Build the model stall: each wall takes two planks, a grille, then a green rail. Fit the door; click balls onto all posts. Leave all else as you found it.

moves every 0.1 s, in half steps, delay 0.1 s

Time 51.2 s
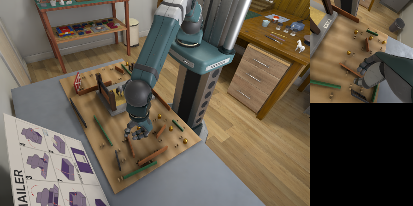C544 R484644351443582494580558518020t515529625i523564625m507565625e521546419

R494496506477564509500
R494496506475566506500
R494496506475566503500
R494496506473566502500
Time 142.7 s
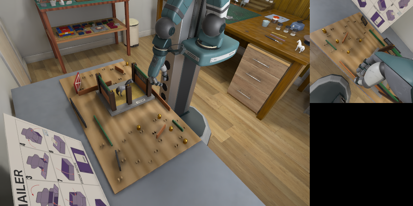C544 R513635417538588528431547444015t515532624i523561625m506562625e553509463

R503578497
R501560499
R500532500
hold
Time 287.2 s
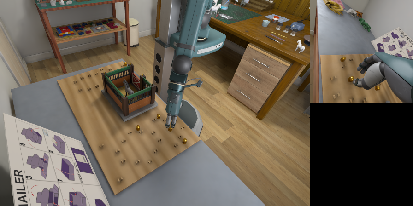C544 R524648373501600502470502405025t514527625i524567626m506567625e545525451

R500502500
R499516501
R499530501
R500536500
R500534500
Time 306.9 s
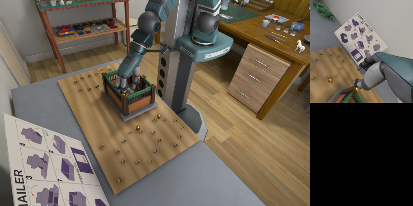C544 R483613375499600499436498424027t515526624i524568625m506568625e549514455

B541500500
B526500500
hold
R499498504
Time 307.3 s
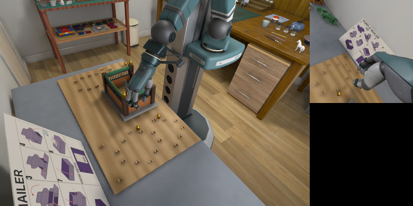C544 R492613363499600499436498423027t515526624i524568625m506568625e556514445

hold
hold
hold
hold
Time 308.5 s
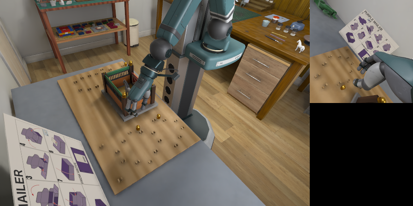C544 R489632370498600498433497426027t515526624i524568625m506568625e549518441

R494570511
R499550504
R499526501
hold
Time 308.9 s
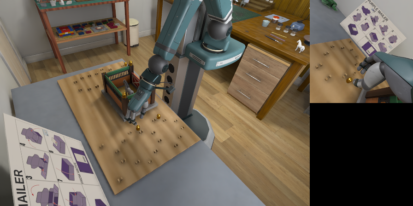C544 R488648372498600498431497427027t515526624i524568625m506568625e542526435

hold
hold
hold
R503516500
R503532500
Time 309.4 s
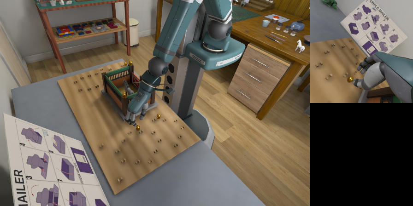C544 R488648372498600498431497427027t515526624i524568625m506568625e542526434

R503538500
R501534499499500501500
R501530499
R500526500
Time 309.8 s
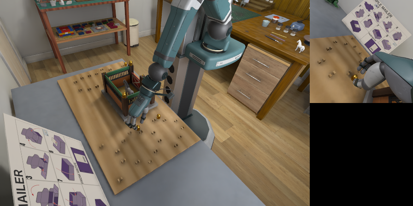C544 R489655372498600497431497427027t515526624i524568625m506568625e540530432

R500516500
hold
hold
Rt500504500i500496500m500495500
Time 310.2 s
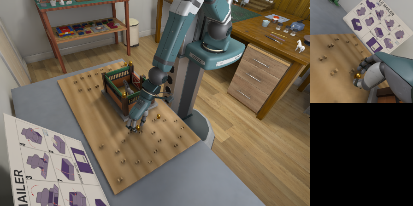C544 R489659372497600497431496427027t515526624i524568625m506568625e538532430

hold
Ri500496500m500495500
Rt500503500i500496500m500495500
Rt499503500i500496500m500495500
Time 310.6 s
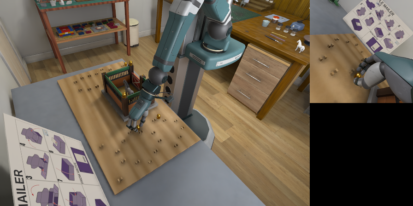C544 R489659372497600497431496427018t516530624i524564625m506562625e538532430

Ri500496500m500495500
Rt500503500i500496500m500495500
Rt500499500i500496500m500500499
Ri500496500
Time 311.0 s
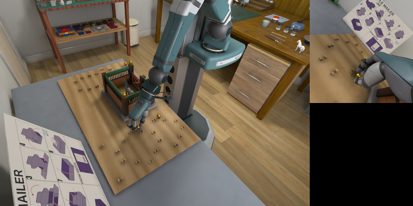C544 R489659372497600497431496427012t515532624i524559625m506558626e538532430

Ri500495500
Rt500504500i499500500m500498500
Rt501509498i499499499m500496499
Rt501507498i499501499
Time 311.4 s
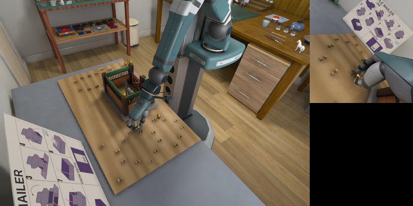C544 R489659372497600497431496427012t515531625i524557626m506558625e538532430

Ri500498499m500497499
Rt500505499
Rt500506499i500496499m500496499
hold
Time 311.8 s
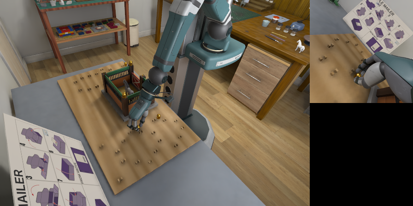C544 R489659372497600497431496427011t516532624i524558625m506558625e538532430

R500496500t500507498i499497499
R500476500
R500450500
R500426500
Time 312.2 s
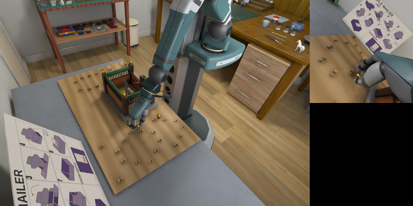C544 R488654372497600497431496427010t516532624i524558625m506558626e540529432

R501414501
R500410503
R500410508
R500414520500504500500
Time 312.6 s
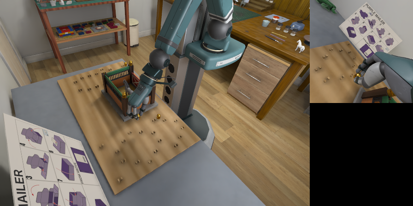C544 R489636373497600497431496427010t516532624i524558625m506558626e548519441

R500418537500506500500
R501430562500510500500
R501444585500514500500t500508498m500495498
R500466606499518499500t500509498i499496499
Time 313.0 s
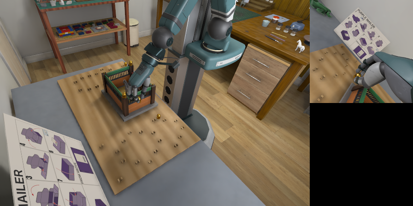C544 R489621385497600496427495432010t516533624i524558625m506558625e557510453

R500484617500522500500t500510497m500494497
R500496623500524500500
R500498626500526500500i499495498
R500500623501526499500
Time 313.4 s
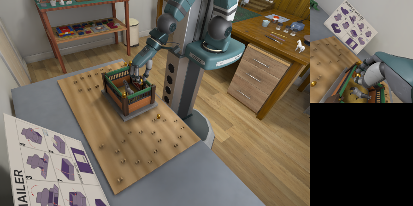C544 R490619406496600496418494443010t516533624i524558625m507557625e563506463

R498504613501526499500
R498514582500520500500
R498524551500512500500
R496520524t499508498i500497499m499495498
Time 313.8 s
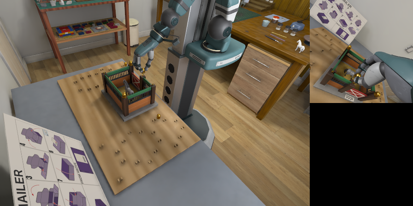C544 R490621426496600495410494458010t516533624i523557625m507557625e569504470

Rt499506498i500498499m499496498
hold
Rm500496498
hold
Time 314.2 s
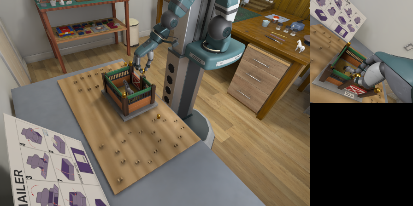C544 R490622427496600496409495458010t515532624i524557625m506557625e569505470

R499500501
R499500501500500500500
R499500501
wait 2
R500510500503496500500
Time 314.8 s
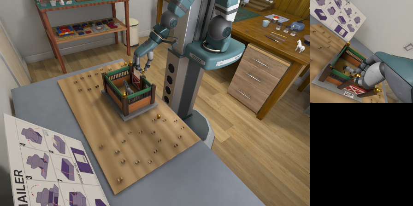C544 R490622427496600496409495458010t515532624i524557625m506557625e568505470

R500522500506494500500
R501524499
R501518499
R501510501
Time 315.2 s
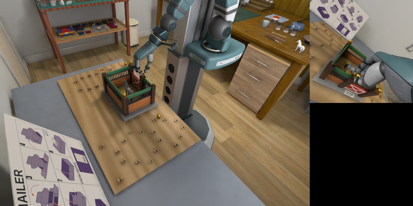C544 R490626427496600498411496456010t515532624i524557625m506557625e565505468

hold
hold
R500500500
Rt500508498m500495497
